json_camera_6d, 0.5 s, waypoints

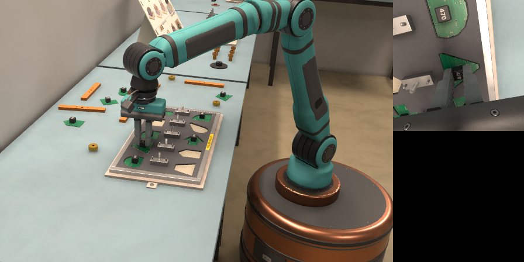R -145 25 1297, -6 89 44, -99 -12 12, 15. Camera 647, 6 -89 -44
{"arm": {"position": [-0.145, 0.025, 1.297], "rotation": [-0.157, 0.430, -0.889, -0.986, -0.121, 0.115], "gripper": 0.015}}

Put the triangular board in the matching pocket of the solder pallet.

{"arm": {"position": [-0.145, 0.031, 1.300], "rotation": [-0.157, 0.430, -0.889, -0.986, -0.121, 0.115], "gripper": 0.034}}
